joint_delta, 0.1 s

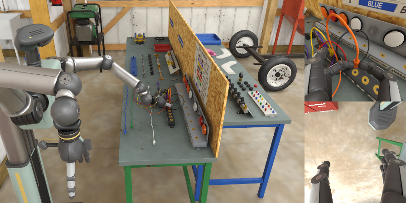R joints 7 143 -18 94 -77 52 -2, 340 -592 435, 0 0 -100, 0 100 0, 126, tips 0 -75 145, 23 74 147, 0 74 147, -23 74 147. L joints 80 44 -110 78 -25 -58 -132, 762 427 94, 73 50 -46, 57 -82 0, 7, tips 0 15 129, 23 -74 147, 0 -10 131, -23 -82 144. Torso joints 822. Base. Camera 537 -1236 1057, 5 87 -49, 100 -6 0

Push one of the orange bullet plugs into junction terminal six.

R499500500500500500500500 L500500501500499502500493t500489493i500498499m500519486r500493496 B500500500
